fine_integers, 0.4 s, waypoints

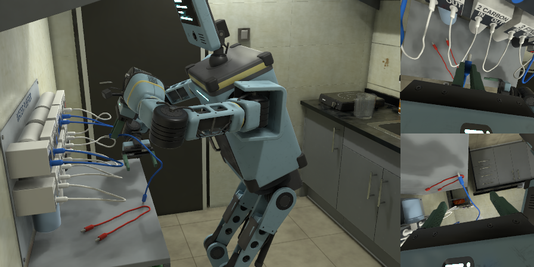R 383 -102 893, -9 89 -45, -99 -11 -1, 100. L 485 76 1094, 44 -12 -89, 0 -99 14, 14. Base. Camera 525 1448 1532, -23 -92 -31, -97 25 -1
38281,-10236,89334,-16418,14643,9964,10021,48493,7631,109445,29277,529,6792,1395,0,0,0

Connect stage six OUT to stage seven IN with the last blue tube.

40655,-9796,88042,-15950,14735,10186,10021,48585,7557,107414,29266,521,6769,0,2,-11,0
